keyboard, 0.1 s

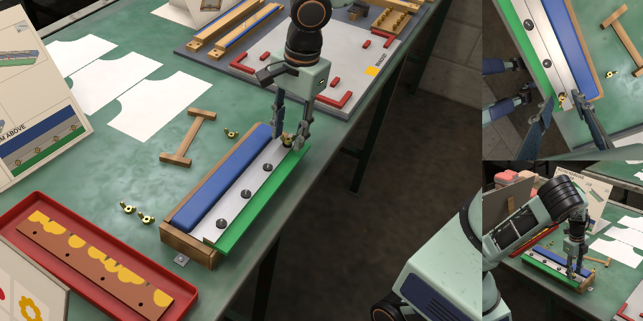R 130 605 695, 0 100 0, -76 0 65, 44. Base. Camera 1520, 4 70 71, 100 -5 0

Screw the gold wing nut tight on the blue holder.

> d1 r1 q13
